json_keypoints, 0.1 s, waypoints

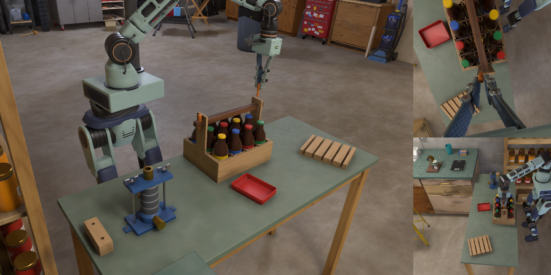R 469 354 312, -1 -3 -100, -100 9 0, 12. Base. Camera 1206 -728 779, -60 64 -49, 71 70 5
{"arm": {"points": [469.4, 357.9, 432.0, 484.6, 352.5, 312.1, 452.9, 355.4, 312.1]}, "base": [0.0, 0.0, 0.000]}

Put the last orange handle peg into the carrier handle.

{"arm": {"points": [462.7, 383.5, 425.8, 471.8, 379.3, 305.8, 451.8, 381.5, 305.9]}, "base": [-0.4, -0.1, 0.000]}
